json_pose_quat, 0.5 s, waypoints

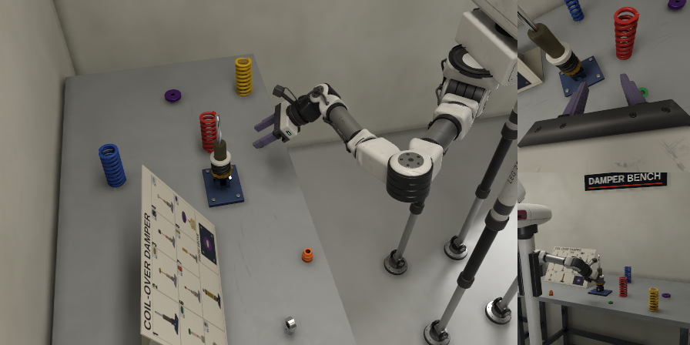R 725 -192 903, 73 -28 -63, -36 -93 0, 58. Base. Camera 1056 861 1937, -20 -65 -73, -95 30 0
{"arm": {"position": [0.725, -0.192, 0.903], "rotation": [0.079, 0.887, -0.163, 0.424], "gripper": 0.058}, "base": [0.000, 0.000, 0.000]}

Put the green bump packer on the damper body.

{"arm": {"position": [0.668, -0.256, 0.849], "rotation": [0.114, 0.870, -0.235, 0.418], "gripper": 0.055}}
